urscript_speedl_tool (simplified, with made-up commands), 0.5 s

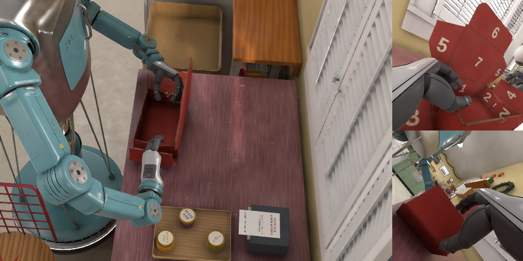R -28 1352 884, 25 63 73, -6 -74 67, 76, tips 15 1 124, 21 92 126, 4 93 125. L -13 1383 1128, -10 26 -96, -97 18 15, 31, tips 20 -26 124, 21 -72 125, 5 -72 125. Base. Camera 2224, 5 81 59, 100 -6 0

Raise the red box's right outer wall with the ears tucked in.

right: speedl(in_tool([-0.017, 0.042, 0.065, -0.16, -0.01, -0.01]), a=5)
right: rq_move(27)
right: set_thumb([0.000, -0.008, 0.000])
right: set_index([0.000, 0.010, 0.000])
right: set_middle([0.000, 0.009, 0.000])
left: speedl(in_tool([0.000, 0.000, 0.000, 0.00, 0.00, 0.00]), a=5)
left: rq_move(163)
left: set_thumb([0.000, 0.000, 0.000])
left: set_index([0.000, 0.000, 0.000])
left: set_middle([0.000, 0.000, 0.000])
set_base([0.000, 0.000, 0.000])
